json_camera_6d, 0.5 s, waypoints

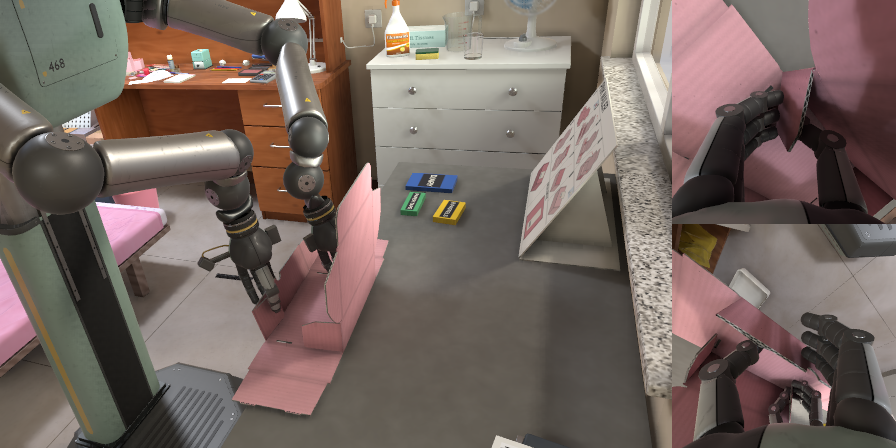R -127 139 1054, 26 87 43, -42 -30 86, 40, tips 0 -30 145, 23 28 147, 0 28 147, -23 28 146. L 35 111 1127, 41 84 36, 42 18 -89, 0, tips 0 5 143, 23 -8 146, 0 -11 145, -23 -13 141. Base. Camera 1439, -10 -86 -49
{"right": {"position": [-0.127, 0.139, 1.054], "rotation": [-0.869, 0.402, -0.289, -0.422, -0.298, 0.856], "gripper": 0.040, "thumb": [0.000, -0.030, 0.145], "index": [0.023, 0.028, 0.147], "middle": [0.000, 0.028, 0.147], "ring": [-0.023, 0.028, 0.146]}, "left": {"position": [0.035, 0.111, 1.127], "rotation": [0.811, -0.518, 0.273, 0.415, 0.180, -0.892], "gripper": 0.000, "thumb": [0.000, 0.005, 0.143], "index": [0.023, -0.008, 0.146], "middle": [0.000, -0.011, 0.145], "ring": [-0.023, -0.013, 0.141]}, "base": [0.000, 0.000, 0.000]}

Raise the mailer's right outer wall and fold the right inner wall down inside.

{"right": {"position": [-0.136, 0.105, 1.034], "rotation": [-0.775, 0.464, -0.430, -0.569, -0.213, 0.794], "gripper": 0.069, "thumb": [0.000, -0.046, 0.145], "index": [0.023, 0.041, 0.147], "middle": [0.000, 0.041, 0.147], "ring": [-0.023, 0.044, 0.147]}, "left": {"position": [0.034, 0.120, 1.131], "rotation": [0.813, -0.516, 0.271, 0.412, 0.181, -0.893], "gripper": 0.000, "thumb": [0.000, -0.017, 0.129], "index": [0.023, 0.005, 0.140], "middle": [0.000, 0.000, 0.141], "ring": [-0.023, -0.013, 0.144]}, "base": [0.000, 0.000, 0.000]}
